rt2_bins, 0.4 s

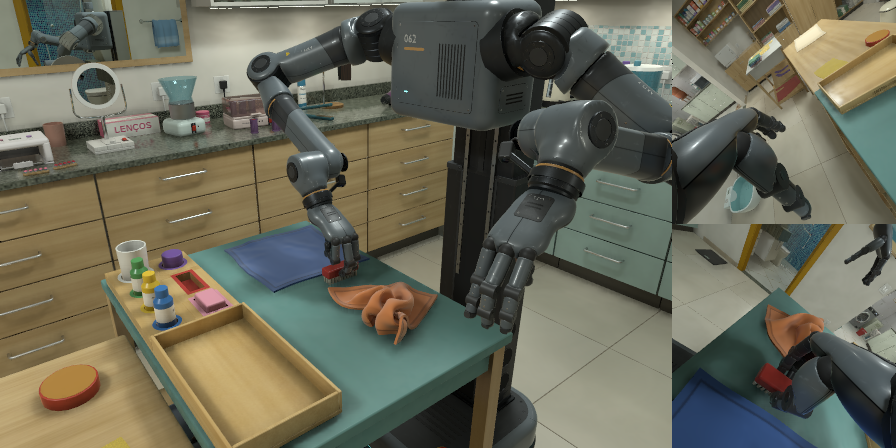R 368 -17 32, 0 0 -100, 6 100 0, 23, tips 17 24 123, 25 64 125, 6 64 125, -13 40 64. L 459 436 204, 1 -1 -100, -99 -12 0, 96, tips 17 13 122, 29 -106 123, 6 -107 125, -18 -107 121. Base. Camera 969 755 544, -56 -73 -39, -79 61 -2

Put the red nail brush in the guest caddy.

0 129 128 152 128 128 118 234 128 128 128 128 128 128 128 128 128 128 128 126 128 128 128 128 128 128 0 128 128 128 128 128 128 128 128 128 128 128 128 128 128 128
